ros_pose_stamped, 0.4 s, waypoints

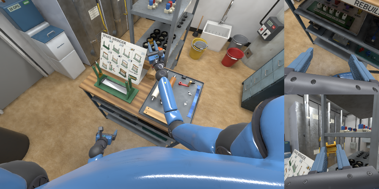R 736 -175 1203, 96 9 26, 5 -98 18, 27. L 334 193 822, 66 -13 -74, -27 -96 -8, 94. Base. Camera 97 -11 1682, 50 -8 -86, -16 -99 0
right_pose: {position: {x: 0.7361, y: -0.1749, z: 1.2025}, orientation: {x: 0.600, y: 0.086, z: 0.794, w: 0.035}}
right_gripper: {position: 0.0267}
left_pose: {position: {x: 0.3343, y: 0.1935, z: 0.8219}, orientation: {x: 0.923, y: -0.140, z: 0.359, w: 0.014}}
left_gripper: {position: 0.0940}
base: {forward: 0.0000, left: 0.0000, turn_left: 0.000}

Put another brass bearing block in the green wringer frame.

right_pose: {position: {x: 0.7063, y: -0.1011, z: 1.1779}, orientation: {x: 0.673, y: -0.141, z: 0.722, w: 0.077}}
right_gripper: {position: 0.0000}
left_pose: {position: {x: 0.3343, y: 0.1934, z: 0.8220}, orientation: {x: 0.922, y: -0.141, z: 0.359, w: 0.014}}
base: {forward: 0.0000, left: 0.0001, turn_left: 0.000}
